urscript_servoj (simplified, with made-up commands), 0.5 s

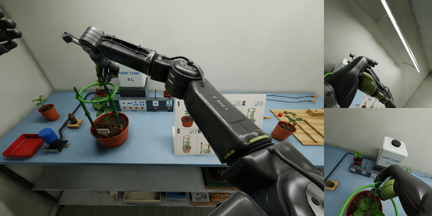R joints 98 11 -79 53 59 -84 88, 693 -81 1132, 14 30 -94, 76 -65 -9, 15, tips 16 30 125, 21 60 125, 5 60 125, -10 40 66, -22 39 60. L joints 53 17 2 117 92 -66 66, 400 76 1380, -33 -94 7, -90 29 -34, 96, tips 15 12 123, 21 -106 124, 4 -106 125, -13 -107 122, -28 -104 102. Torso joints 447. Base. Head -30 40. Camera 98 -42 1426, 66 -38 -64, -50 -87 0
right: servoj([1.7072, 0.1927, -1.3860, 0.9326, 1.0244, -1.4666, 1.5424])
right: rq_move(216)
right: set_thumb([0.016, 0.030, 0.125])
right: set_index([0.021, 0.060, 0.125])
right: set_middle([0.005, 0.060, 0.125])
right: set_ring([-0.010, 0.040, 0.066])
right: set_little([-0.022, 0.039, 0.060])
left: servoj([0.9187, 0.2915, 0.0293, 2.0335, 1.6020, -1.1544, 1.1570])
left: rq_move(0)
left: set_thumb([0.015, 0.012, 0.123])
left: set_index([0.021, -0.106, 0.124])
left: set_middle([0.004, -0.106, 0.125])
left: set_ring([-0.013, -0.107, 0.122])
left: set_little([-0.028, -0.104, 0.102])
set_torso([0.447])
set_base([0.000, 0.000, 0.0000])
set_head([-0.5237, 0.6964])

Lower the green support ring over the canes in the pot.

right: servoj([1.5889, 0.2320, -1.4042, 1.0199, 0.9507, -1.3975, 1.6228])
right: rq_move(255)
right: set_thumb([0.016, 0.054, 0.117])
right: set_index([0.021, 0.050, 0.122])
right: set_middle([0.004, 0.049, 0.120])
right: set_little([-0.021, 0.039, 0.059])
set_base([0.000, 0.000, 0.0002])
